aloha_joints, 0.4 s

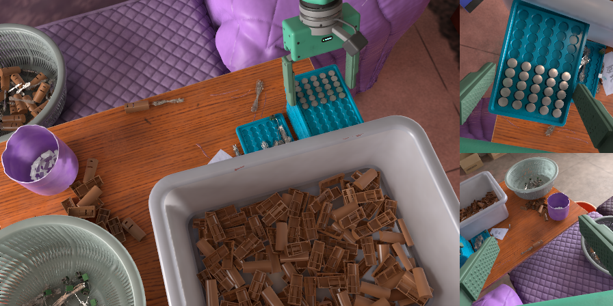R joints -7 -51 42 116 71 -86 147, 353 -25 408, 40 74 -54, 89 -45 4, 104. L joints -26 -67 14 120 6 -94 150, 71 300 134, 1 41 -91, 100 -1 0, 100. Torso joints 325. Camera 319 618 802, -8 -35 -93, -95 31 -4
[-0.457, -1.169, 0.247, 2.094, 0.109, -1.644, 2.624, 0.96, -0.125, -0.889, 0.740, 2.027, 1.240, -1.495, 2.573, 1.00, 0.325]

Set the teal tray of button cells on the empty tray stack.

[-0.455, -1.167, 0.249, 2.092, 0.113, -1.655, 2.623, 1.00, -0.125, -0.889, 0.740, 2.026, 1.240, -1.495, 2.574, 1.00, 0.325]
